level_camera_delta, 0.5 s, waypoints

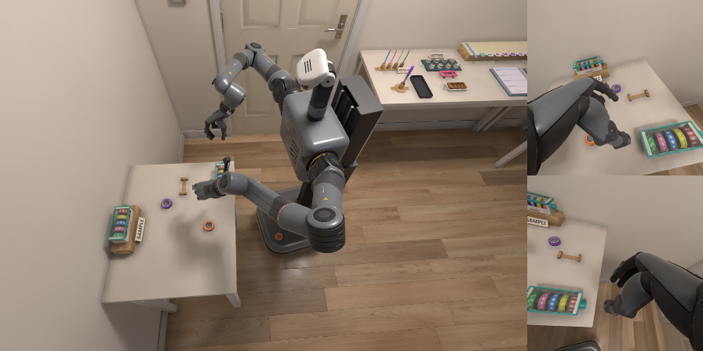R -178 949 757, 8 93 -35, -96 17 24, 37, tips 16 20 123, 26 74 125, 6 73 124, -13 40 67. L -192 952 499, -4 91 41, 97 -6 22, 46, tips 17 -4 124, 27 -89 125, 6 -44 75, -13 -40 66. Base. Camera 1105, 3 86 51, 100 -3 0

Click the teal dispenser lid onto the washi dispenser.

R499500501500500500501t500500500i500500500m500500500r500500500 L486481451500500500499t501500500i500500500m500500500r500500500 B500500500
